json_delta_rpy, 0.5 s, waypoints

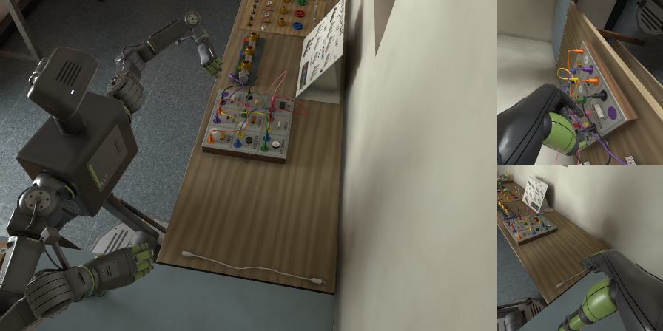R 321 -279 378, -31 38 -87, 77 64 1, 96, tips 15 -12 123, 21 106 124, 4 106 125, -13 107 122, -28 104 102. L 184 639 139, 57 19 -80, -30 95 1, 14, tips 15 -27 124, 15 -67 126, 6 -44 74, -10 -40 66, -21 -39 60. Base. Camera 698 -531 1247, -18 56 -81, 94 33 2

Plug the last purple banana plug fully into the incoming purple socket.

{"right": {"position": {"x": 0.9, "y": 1.0, "z": 0.0}, "rotation": {"roll": 0.0, "pitch": 0.1, "yaw": 0.0}, "thumb": {"thumb_x": 0.0, "thumb_y": 0.1, "thumb_z": 0.0}, "index": {"index_x": 0.0, "index_y": -0.1, "index_z": 0.0}}, "left": {"position": {"x": 12.1, "y": 86.1, "z": 39.1}, "rotation": {"roll": -5.5, "pitch": 14.9, "yaw": 11.8}, "grip": 0.15, "thumb": {"thumb_x": 0.0, "thumb_y": 0.4, "thumb_z": 0.0}, "index": {"index_x": -0.8, "index_y": 0.2, "index_z": -0.2}, "middle": {"middle_x": -0.1, "middle_y": 0.1, "middle_z": 0.0}, "ring": {"ring_x": -0.1, "ring_y": 0.2, "ring_z": -0.3}, "little": {"little_x": 0.2, "little_y": -0.1, "little_z": 0.6}}, "base": {"forward": 0.0, "left": 0.2, "turn_left": 0.0}}
